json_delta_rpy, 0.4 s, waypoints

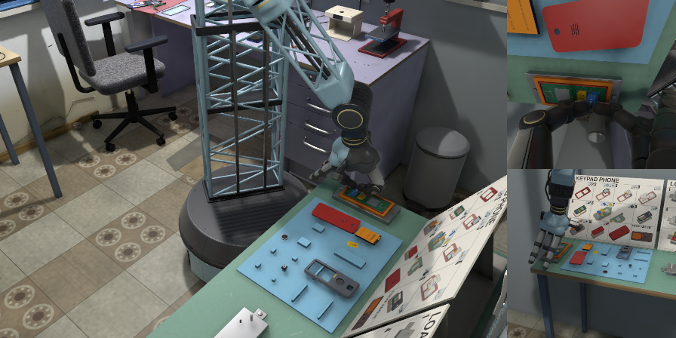R 611 140 35, -10 23 -97, -82 -57 -5, 2, tips 0 -14 159, 30 119 162, 0 11 161, -30 116 165. Camera 1421 -356 798, -77 20 -61, 26 97 0

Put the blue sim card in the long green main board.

{"arm": {"position": {"x": -3.2, "y": -0.5, "z": -3.6}, "rotation": {"roll": -0.1, "pitch": 0.5, "yaw": 0.0}, "grip": 0.00, "thumb": {"thumb_x": 0.0, "thumb_y": 2.3, "thumb_z": -1.3}, "index": {"index_x": 0.0, "index_y": 0.9, "index_z": -0.5}, "middle": {"middle_x": 0.0, "middle_y": -3.1, "middle_z": -1.7}, "ring": {"ring_x": 0.0, "ring_y": 3.2, "ring_z": -2.7}}}
